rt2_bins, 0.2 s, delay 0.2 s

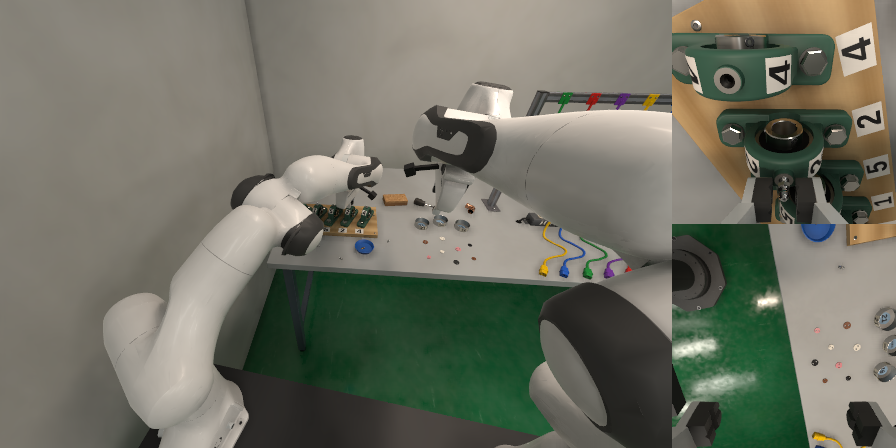R 538 -138 338, 9 12 -99, 99 -7 8, 80. L 809 129 101, 0 0 -100, -97 26 0, 14. Camera -80 16 725, 76 15 -64, 19 -98 0

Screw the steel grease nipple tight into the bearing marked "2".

0 128 128 128 128 128 128 0 127 128 128 128 128 128 235
